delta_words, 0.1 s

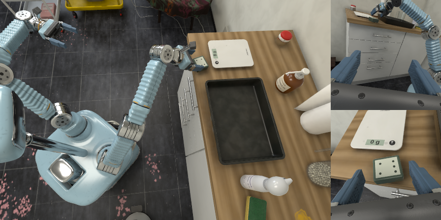R 187 695 492, 76 58 31, 38 0 -92, 86. L -434 723 616, 94 7 -34, -33 -7 -94, 94. Camera 1672, 5 95 32, 100 -6 0

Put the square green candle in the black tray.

R right 18 down 27 away 6 tipaway 0 L right 0 tipaway 0
